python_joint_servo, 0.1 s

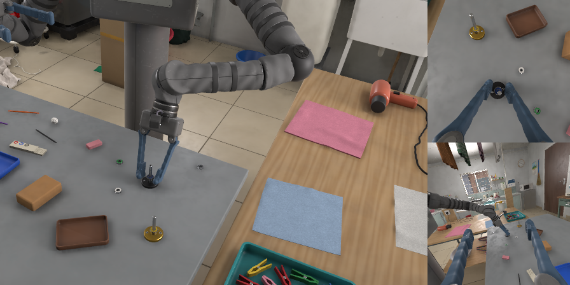R joints -16 26 39 137 -93 94 -72, 342 -238 1086, 42 91 -7, 91 -42 -3, 124. L joints 60 39 -84 113 -164 88 35, 530 108 810, 41 -12 -90, -28 -96 0, 30. Camera 1353 231 1539, -81 3 -59, -6 99 12
right.servo_j([-0.273, 0.453, 0.673, 2.384, -1.616, 1.632, -1.260])
right.gripper.move(0.124)
left.servo_j([1.055, 0.679, -1.472, 1.966, -2.857, 1.528, 0.615])
left.gripper.move(0.030)

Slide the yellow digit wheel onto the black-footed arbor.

left.servo_j([1.101, 0.689, -1.460, 2.003, -2.827, 1.577, 0.600])
